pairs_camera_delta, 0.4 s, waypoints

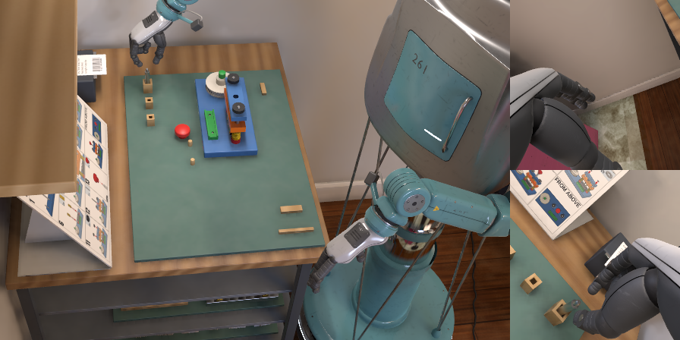R -268 -272 1813, -8 65 76, -94 21 -27, 14, tips 15 27 124, 15 67 125, 6 43 74. L 161 195 1413, -8 65 76, 83 -37 41, 96, tips 15 12 123, 21 -106 124, 4 -106 125. Base. Camera 2105, 8 -65 -76

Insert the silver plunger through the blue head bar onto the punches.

R: position x=-7 y=+34 z=+33 grip=-1 thumb thumb_x=+0 thumb_y=+0 thumb_z=+0 index index_x=+0 index_y=+0 index_z=+0 middle middle_x=-1 middle_y=+0 middle_z=+0 | L: position x=+0 y=+0 z=+0 | base forward=+0 left=+0 turn_left=+0.0
